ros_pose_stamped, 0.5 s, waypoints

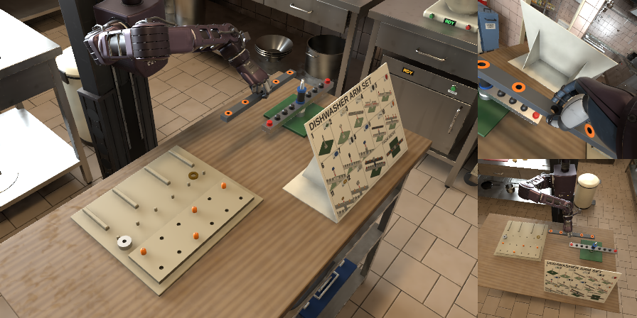R 502 26 185, 6 22 -97, 98 -19 2, 21, tips 13 23 104, 20 56 105, 5 56 105, -9 35 47, -18 35 42. Base. Camera 987 -953 913, -36 64 -68, 86 51 1
pose: {position: {x: 0.5023, y: 0.0256, z: 0.1851}, orientation: {x: -0.764, y: -0.635, z: -0.096, w: 0.064}}
gripper: {position: 0.0205}
thumb: {thumb_x: 0.0125, thumb_y: 0.0227, thumb_z: 0.1044}
index: {index_x: 0.0202, index_y: 0.0557, index_z: 0.1054}
middle: {middle_x: 0.0047, middle_y: 0.0559, middle_z: 0.1051}
ring: {ring_x: -0.0089, ring_y: 0.0355, ring_z: 0.0469}
little: {little_x: -0.0184, little_y: 0.0347, little_z: 0.0425}
base: {forward: 0.0000, left: 0.0000, turn_left: 0.000}

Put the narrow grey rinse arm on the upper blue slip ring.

pose: {position: {x: 0.5459, y: 0.1450, z: 0.2020}, orientation: {x: -0.767, y: -0.632, z: -0.097, w: 0.061}}
gripper: {position: 0.0057}
thumb: {thumb_x: 0.0155, thumb_y: 0.0464, thumb_z: 0.0962}
index: {index_x: 0.0179, index_y: 0.0430, index_z: 0.1013}
middle: {middle_x: 0.0044, middle_y: 0.0451, middle_z: 0.1010}
ring: {ring_x: -0.0091, ring_y: 0.0357, ring_z: 0.0467}
little: {little_x: -0.0181, little_y: 0.0347, little_z: 0.0424}
